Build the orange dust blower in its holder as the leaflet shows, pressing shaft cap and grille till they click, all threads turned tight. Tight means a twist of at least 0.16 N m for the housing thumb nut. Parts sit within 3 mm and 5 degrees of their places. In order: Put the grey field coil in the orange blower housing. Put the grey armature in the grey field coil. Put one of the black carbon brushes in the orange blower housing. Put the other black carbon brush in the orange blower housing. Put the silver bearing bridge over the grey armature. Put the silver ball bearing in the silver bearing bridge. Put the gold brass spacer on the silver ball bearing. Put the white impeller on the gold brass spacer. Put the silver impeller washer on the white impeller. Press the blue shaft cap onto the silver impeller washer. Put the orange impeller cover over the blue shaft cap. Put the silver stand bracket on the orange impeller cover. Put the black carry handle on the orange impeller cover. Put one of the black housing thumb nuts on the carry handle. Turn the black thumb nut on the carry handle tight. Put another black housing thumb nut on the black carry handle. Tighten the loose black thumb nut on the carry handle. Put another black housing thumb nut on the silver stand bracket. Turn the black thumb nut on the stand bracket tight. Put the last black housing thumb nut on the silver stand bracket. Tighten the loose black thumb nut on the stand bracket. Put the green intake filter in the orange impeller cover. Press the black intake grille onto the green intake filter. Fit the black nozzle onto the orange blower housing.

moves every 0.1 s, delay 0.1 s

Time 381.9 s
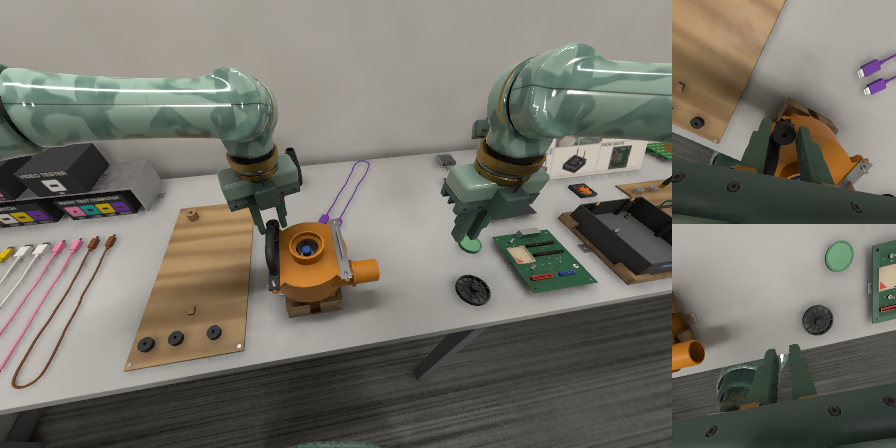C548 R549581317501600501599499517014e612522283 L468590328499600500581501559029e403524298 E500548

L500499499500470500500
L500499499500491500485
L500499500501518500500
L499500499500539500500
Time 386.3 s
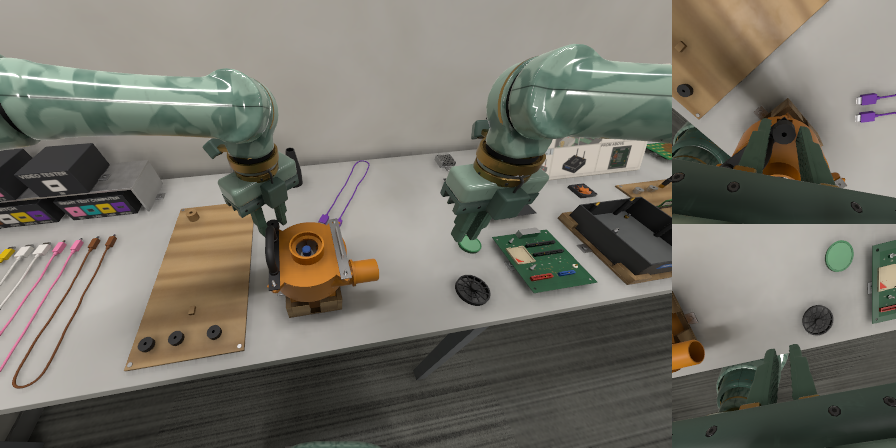C548 R549581317501600501599499517014e612522283 L468590328499600500564500577030e403522297 E500548

L500499500500518500500
L500499499500540500500
L500499499500549500500
L500500499500551500500
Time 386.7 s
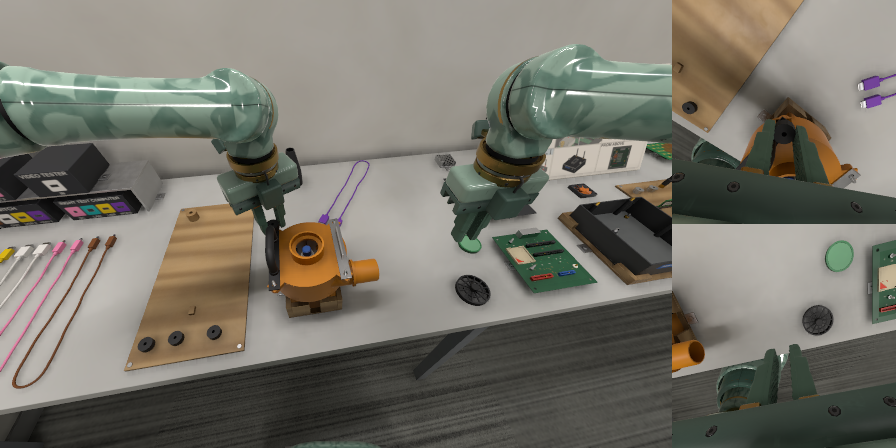C548 R549581317501600501599499517014e612522283 L468590327500600500591500541022e403526298 E500548

L500500499500550500500
L500500499500550500500
L500500499500550500500e498519501
L500500499500547500500
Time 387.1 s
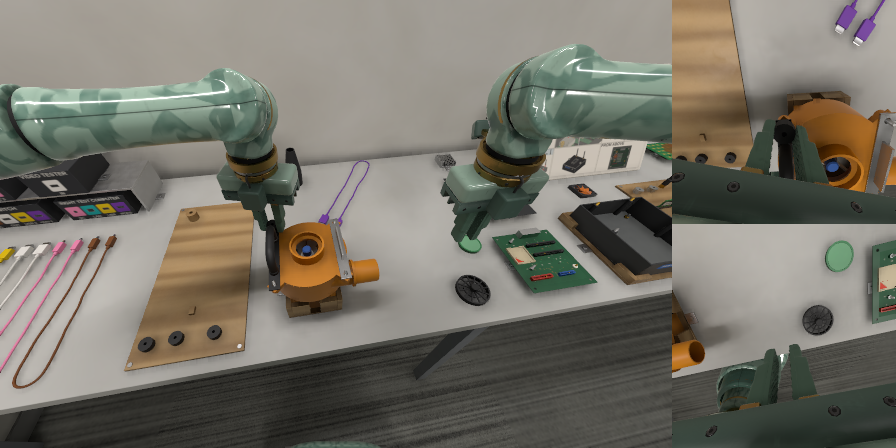C548 R549581317501600501599499517014e612522283 L468590328500600500595500468022e402533298 E500548

L500500499500531500500
L500500499500509500510
L500500499500482500508
L500500499500460500500
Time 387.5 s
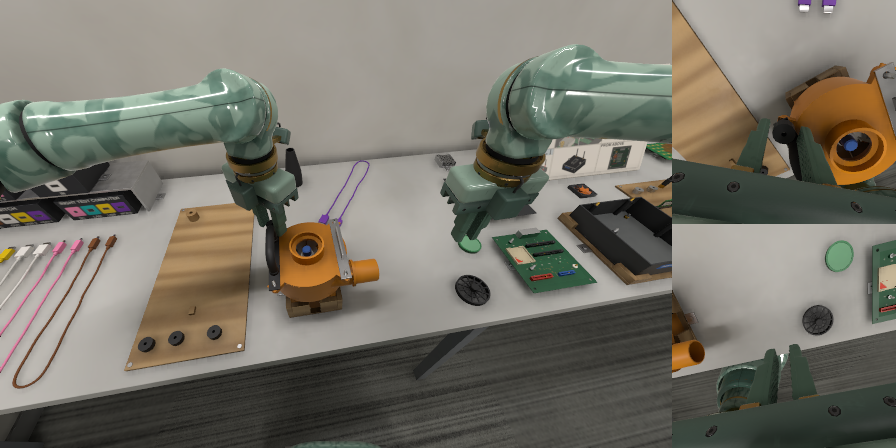C548 R549581317501600501599499517014e612522283 L468590328500600500588500453031e402535298 E500548

L501499500500451500500
L501498500500450500500
L500499500500450500500
L500499499500450500500
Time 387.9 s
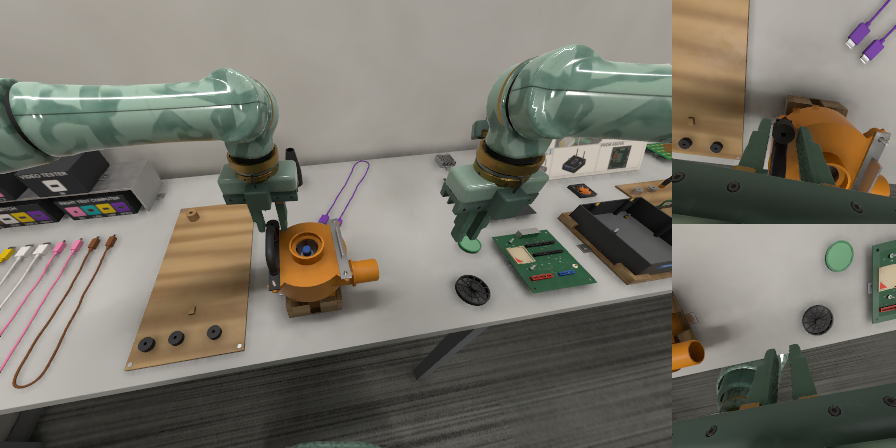C548 R549581317501600501599499517014e612522283 L468590328499600500597501524030e402528298 E500548

L500499500501449500500e503487499
L500499500501454500500
L500499499500471500500
L500499499500492500484
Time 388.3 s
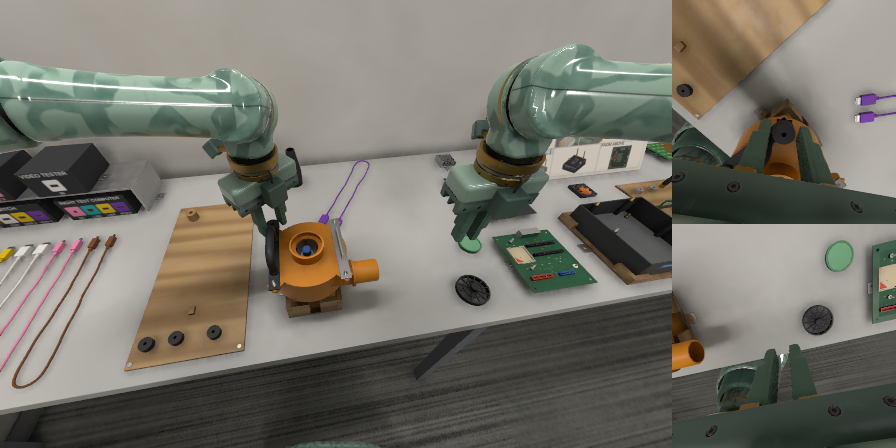C548 R549581317501600501599499517014e612522283 L468590327499600500564501577030e404522297 E500548

L500499499500518500500
L500500499500539500500
L500500499500548500500
L500500499500550500500
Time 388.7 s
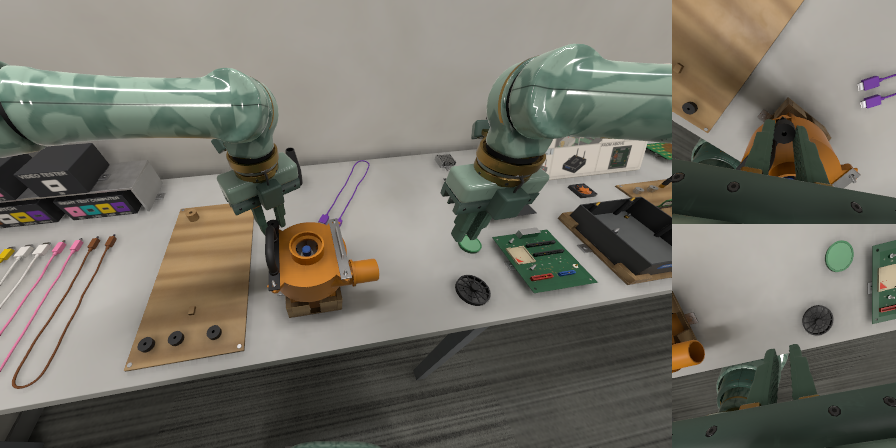C548 R549581317501600501599499517014e612522283 L468590327499600501591500540022e403526298 E500548

L500500499500550500500
L500500499499551500500
L500500499499551500500
L500501499500547500500e499519501
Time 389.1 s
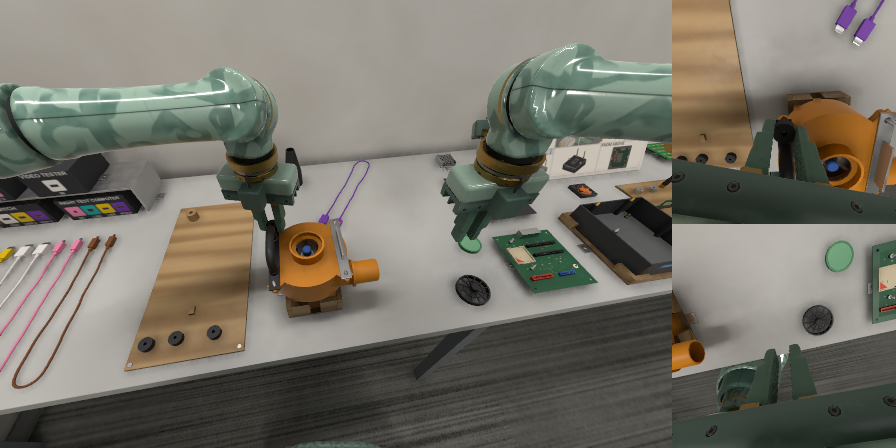C548 R549581317501600501599499517014e612522283 L468589328500600500594500467022e402533298 E500548

L500501499500530500500
L500501499500508500510
L501500499500482500507
L501500499500461500500
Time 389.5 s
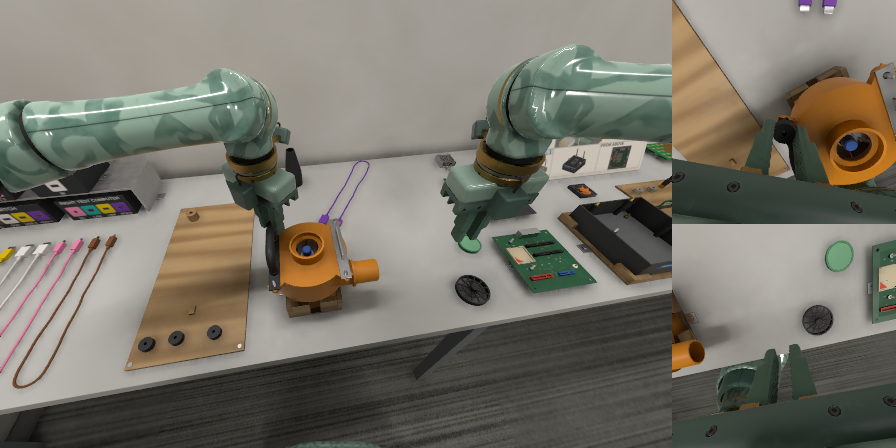C548 R549581317501600501599499517014e612522283 L468590328500600500588500453029e402535298 E500548

L500499500500451500500
L500499500500449500500
L500499500500450500500
L500499500501450500500
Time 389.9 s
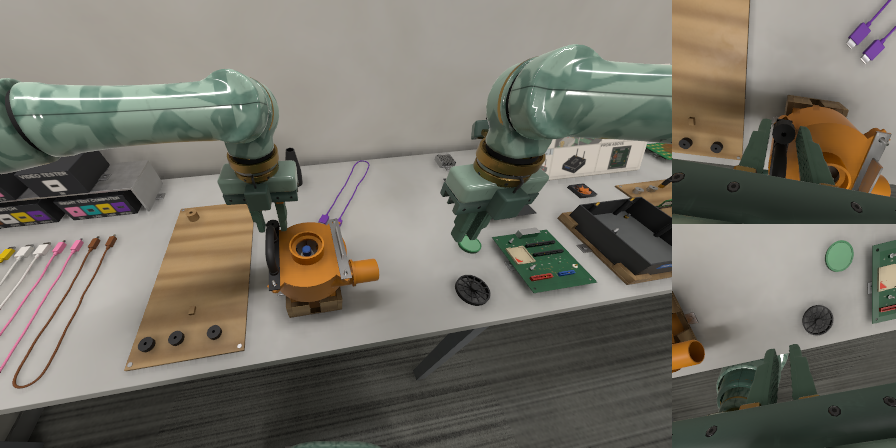C548 R549581317501600501599499517014e612522283 L468590328499600500597501525029e403528298 E500548

L500499500501450500500
L500499499500453499500e503489499
L500499499500470499500
L500499500500492500484
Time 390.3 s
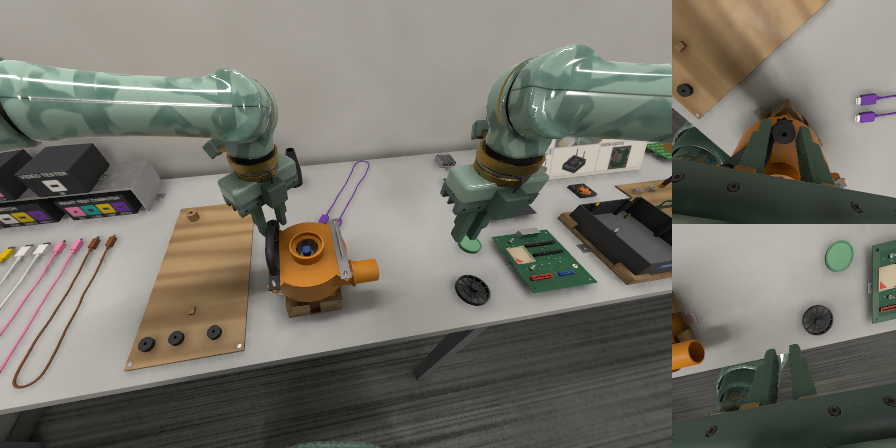C548 R549581317501600501599499517014e612522283 L468590328500600500564500577029e403523297 E500548

L500499500500518500500
L500500499500539500500
L500500499500549500500
L500500499500551500500
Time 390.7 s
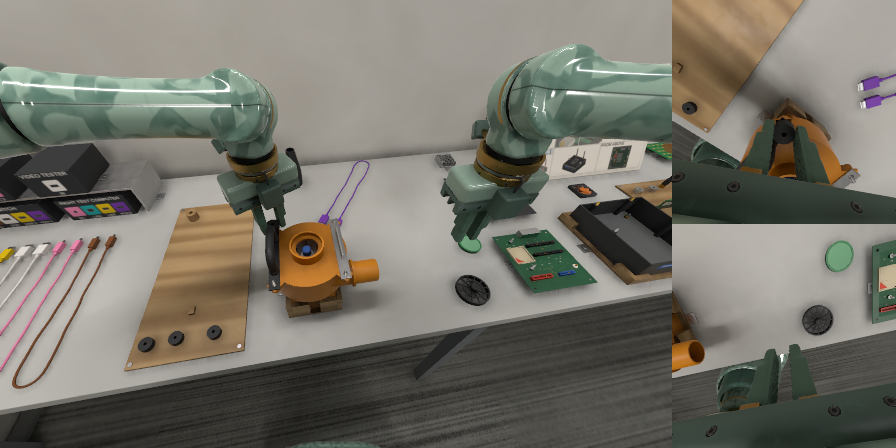C548 R549581317501600501599499517014e612522283 L468590328500600500592500540023e403527298 E500548

L500500499500550500500
L500500499500550500500
L500500499500550500500
L500500498500547500500e499518501
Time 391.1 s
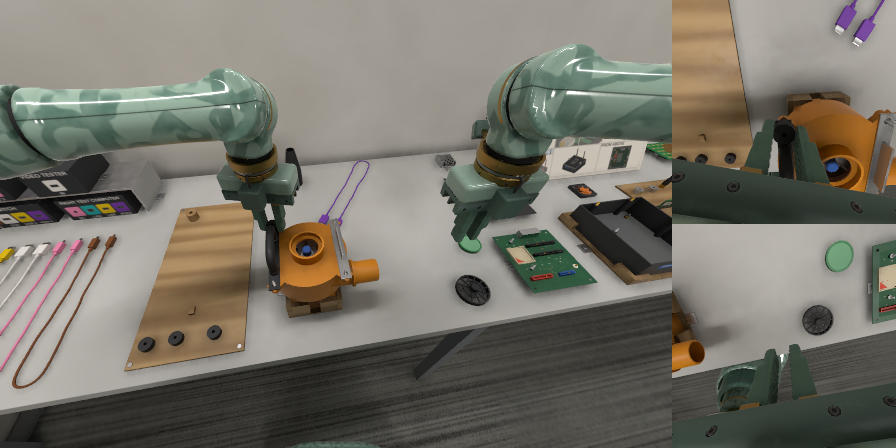C548 R549581317501600501599499517014e612522283 L468590328500600500595500467023e402533298 E500548

L500500498500529500500
L500500499500511500500
hold
hold
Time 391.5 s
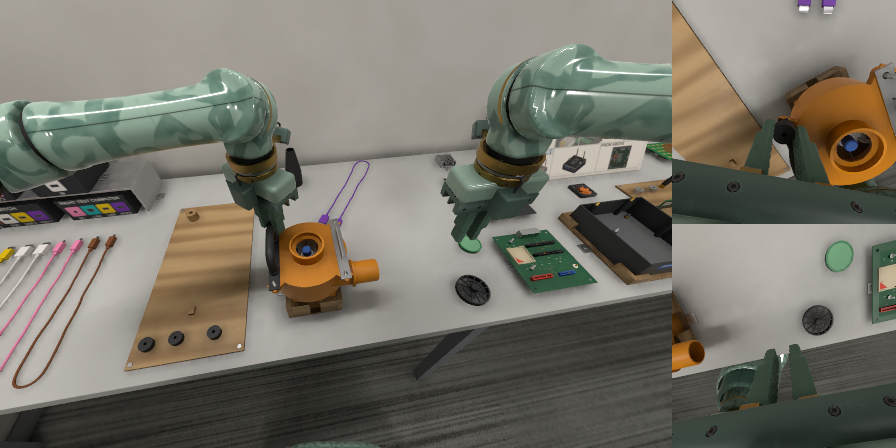C548 R549581317501600501599499517014e612522283 L468590328500600500582500443023e401536298 E500548

L500500499500479500510
L500500499500458500507
L500500499500450500500
L500499499500451500500
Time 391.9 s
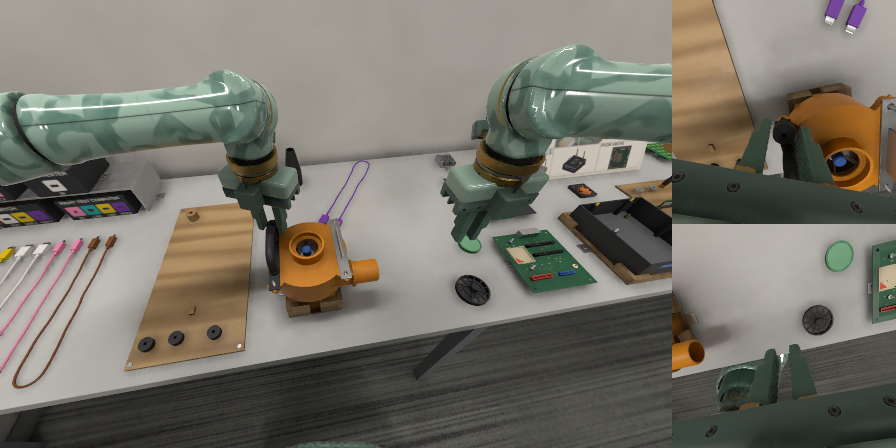C548 R549581317501600501599499517014e612522283 L468590328500600500599500489030e402532298 E500548

L500499500500451500500
L501498500500451500500
L501498500500451500500
L500499500500454500500e503489499
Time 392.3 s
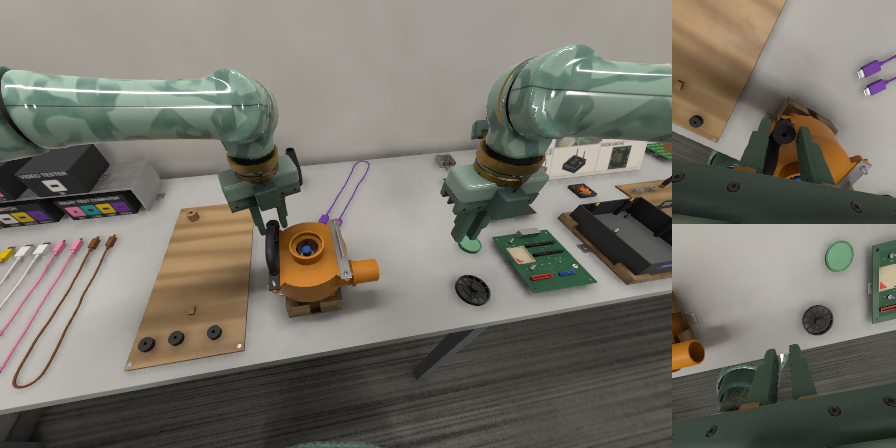C548 R549581317501600501599499517014e612522283 L468590328499600500581501559030e403524298 E500548

L500499500500470500500
L500499499500491500484
L500500499501518500500
L500500499500539500500
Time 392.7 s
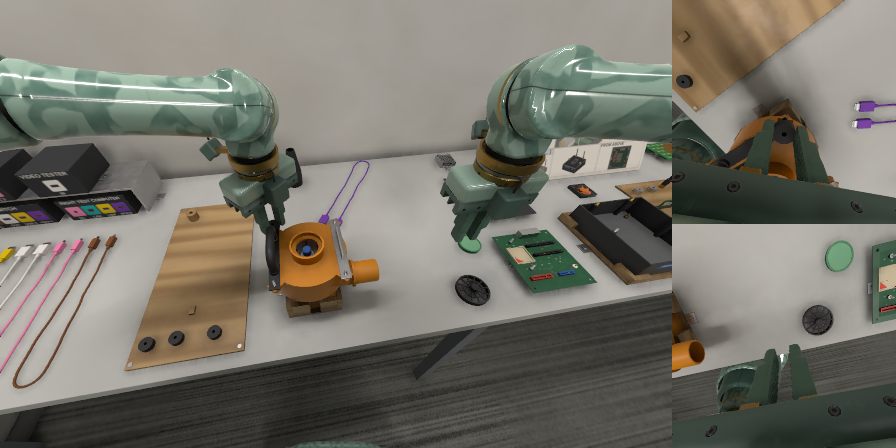C548 R549581317501600501599499517014e612522283 L468590328499600500571501571023e403524297 E500548

L500500499500549500500
L500500499500551499500
L500500499500551500500
L500500499500551500500
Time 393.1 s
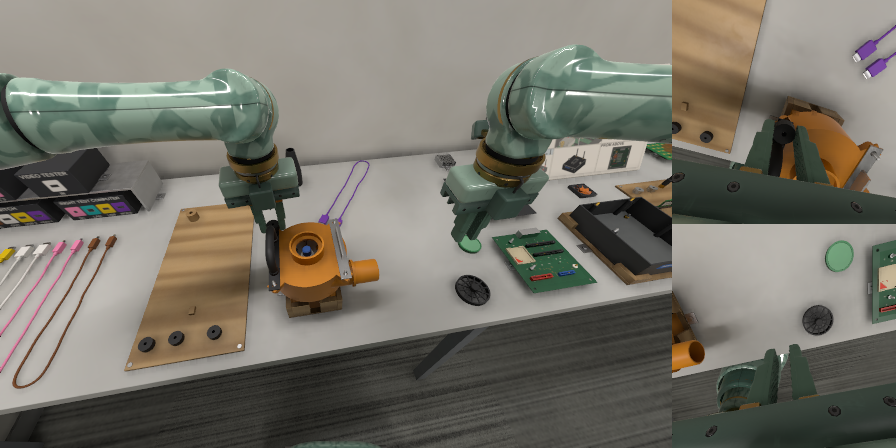C548 R549581317501600501599499517014e612522283 L468590328499600500600501504023e402530298 E500548

L500500499500550500500
L500501499500547500500
L500501499500531500500e500514501
L500501499500509500510
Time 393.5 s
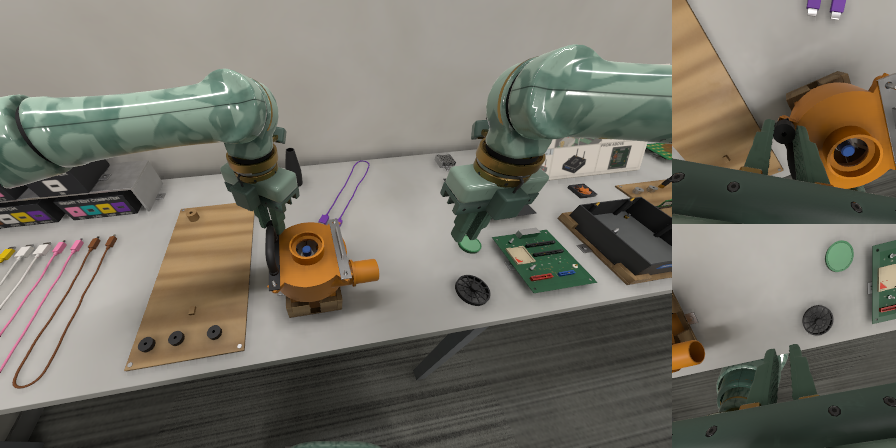C548 R549581317501600501599499517014e612522283 L468590328500600501583501444023e402536298 E500548

L500500499500482500506
L500500499500460500500
L500499499500450499500
L500499500500450499500
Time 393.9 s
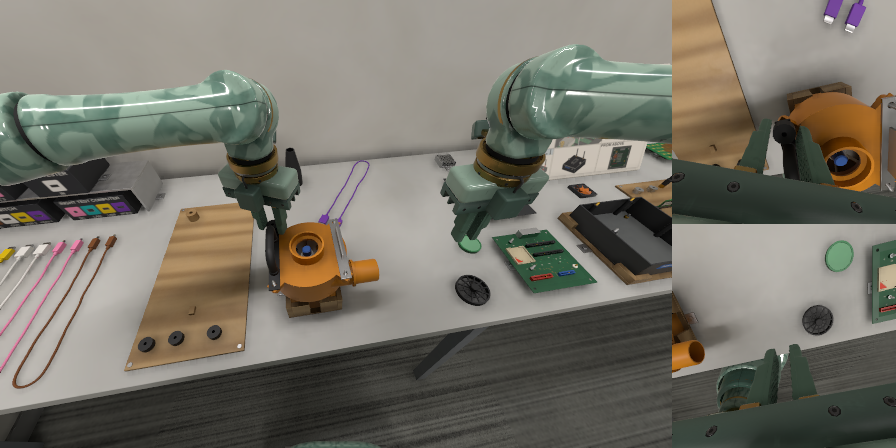C548 R549581317501600501599499517014e612522283 L468590328500600500599500487029e402532298 E500548

L500499500500450500500
L501499500500449500500
L501499500500449500500
L500499500500454500500
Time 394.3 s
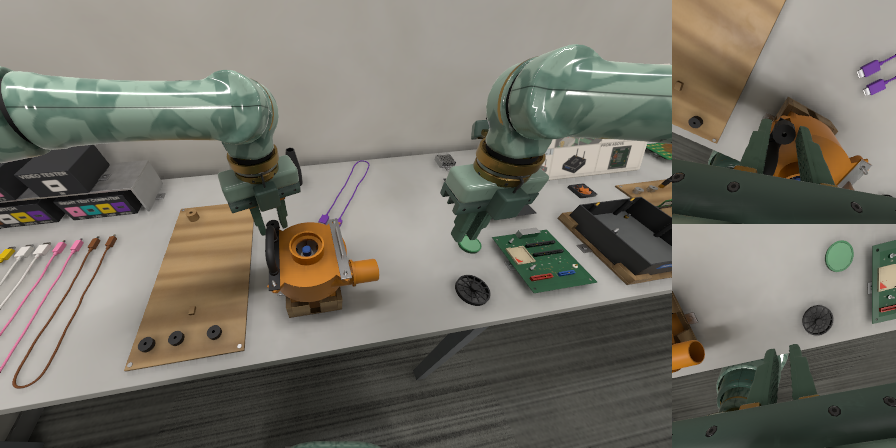C548 R549581317501600501599499517014e612522283 L468590328499600500581500559029e403524298 E500548

L500499499500471500500
L500499499500492500485e500500500
L500499499500518500500
L499500499500539500500
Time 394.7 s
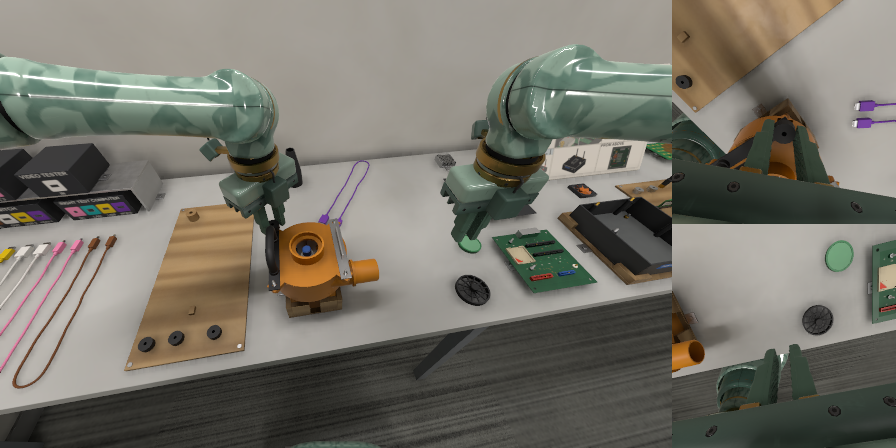C548 R549581317501600501599499517014e612522283 L468590328499600500571501570023e403523297 E500548

L499500499500549500500
L500500499500551500500
L500500499500550500500
L500500499500550500500
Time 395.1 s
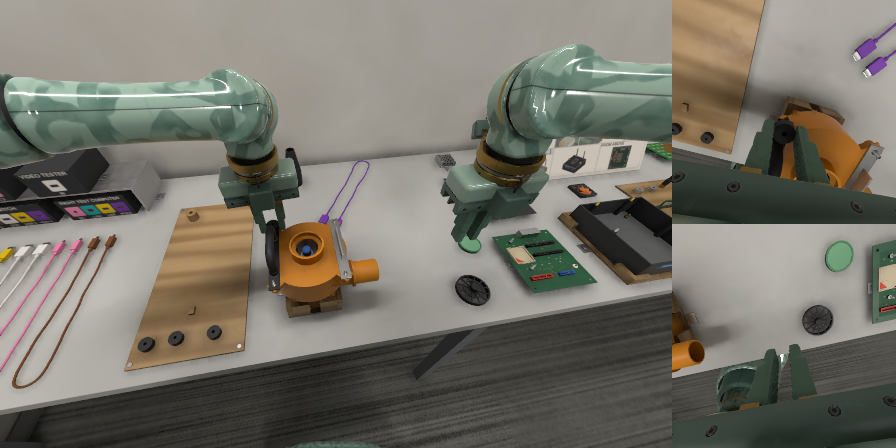C548 R549581317501600501599499517014e612522283 L468590327499600500600501504023e402530298 E500548

L500500499500550500500e498520501
L500500499500547500500
L500500499500531500500
L500500499500509500510
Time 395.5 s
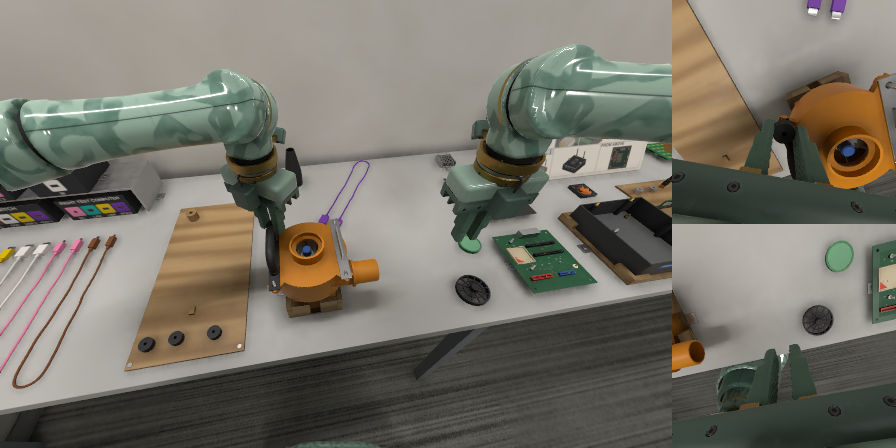C548 R549581317501600501599499517014e612522283 L468590328500600501583500444023e401536298 E500548

L500500499500482500506
L500500499500461500500
L501499500500451500500
L501499500500449500500
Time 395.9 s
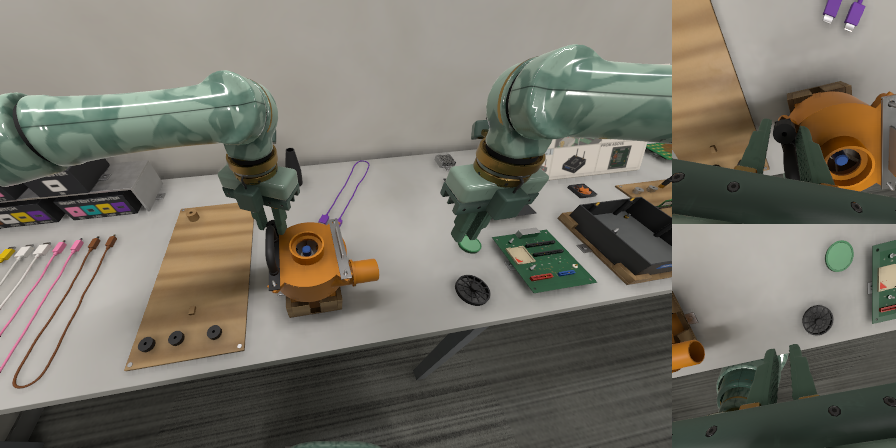C548 R549581317501600501599499517014e612522283 L468590328500600500599500487029e402532298 E500548

L500499500500449500500
L500499500500450500500
L500499500500450500500
L500499500500454499500e503489499
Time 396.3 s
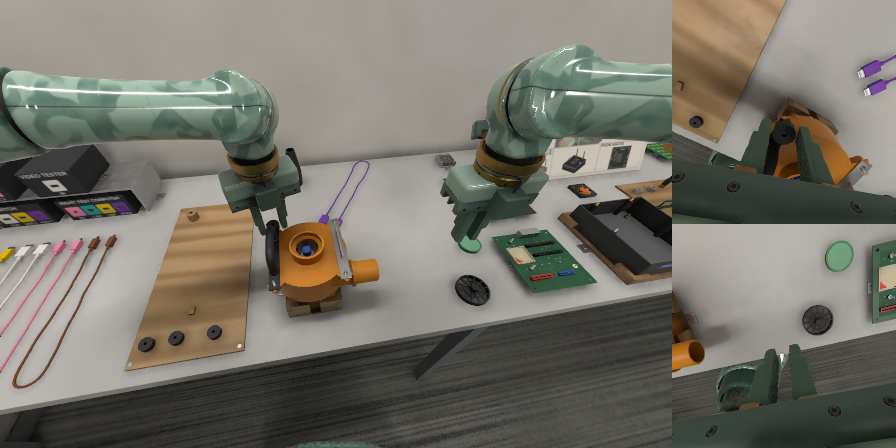C548 R549581317501600501599499517014e612522283 L468590328499600500581501559029e403524298 E500548

L500499499500470499500
L500499499500491500485
L500499499501518500500
L500500499500539500500
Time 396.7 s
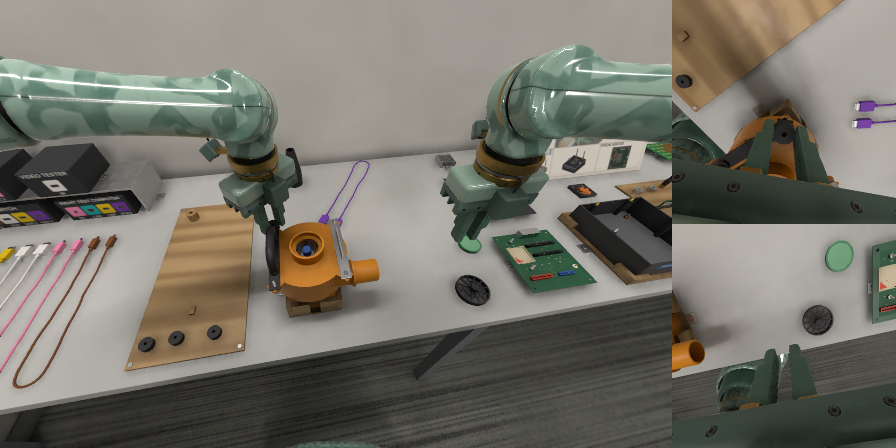C548 R549581317501600501599499517014e612522283 L468590328499600500571500570022e403524297 E500548

L500500499500549500500
L500500499500551500500
L500500499500550500500
L500500499500550500500
